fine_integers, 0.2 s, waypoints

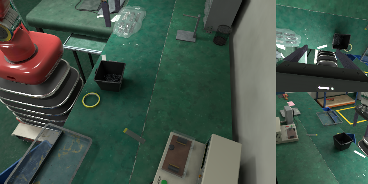R 526 140 303, 0 0 -100, 0 -100 0, 128. Camera 839 -632 827, -15 57 -81, 97 24 0
52639,14022,30256,31415,-3,-6,12800

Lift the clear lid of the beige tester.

52670,14024,30239,31415,-3,-6,8800
